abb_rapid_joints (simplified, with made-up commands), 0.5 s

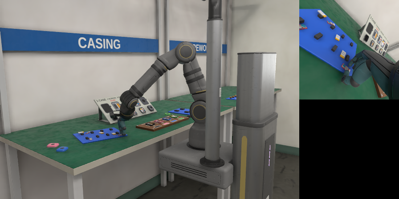R joints -9 13 33 124 -60 50 114, 404 167 5, 0 0 -100, 86 -52 0, 8, tips 14 24 90, 15 53 91, 5 36 61. Torso joints 418. Base. Camera -472 998 364, 64 -76 -15, -77 -64 -2
MoveAbsJ [-8.7,12.7,33.5,124.4,-59.8,50.4,114.3], v10, fine, tool0;
g_MoveTo 7.7;
Set_thumb [14.3,24.3,90.0];
Set_index [14.8,52.7,91.3];
Set_middle [5.5,36.4,61.3];
Set_torso [417.5];
Set_base [0.0,0.0,0.0];

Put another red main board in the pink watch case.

g_MoveTo 0.6;
Set_thumb [14.3,28.7,90.0];
Set_index [14.9,46.6,91.4];
Set_middle [5.5,36.4,62.3];
Set_base [0.2,0.0,0.0];
